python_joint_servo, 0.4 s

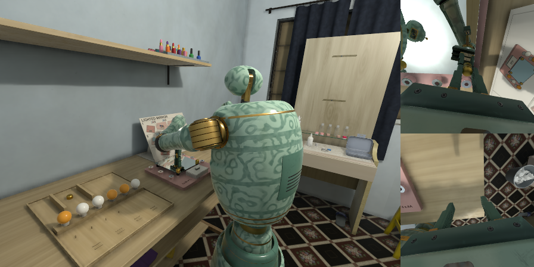R joints 80 62 -58 117 135 -134 82, 457 -305 144, 0 -1 -100, 34 -94 1, 62. L joints 79 2 -62 66 103 -129 -169, 579 13 54, 0 0 -100, 100 2 0, 22. Torso joints 230. Base. Camera -356 683 500, 71 -65 -26, -67 -74 5
right.servo_j([1.402, 1.078, -1.009, 2.048, 2.361, -2.337, 1.425])
right.gripper.move(0.062)
left.servo_j([1.384, 0.041, -1.081, 1.152, 1.799, -2.247, -2.947])
left.gripper.move(0.022)
torso.move(0.230)
base.move(0.000, 0.000, 0.000)

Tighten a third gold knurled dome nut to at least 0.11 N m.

left.servo_j([1.399, 0.052, -1.110, 1.157, 1.811, -2.217, -2.638])
left.gripper.move(0.037)
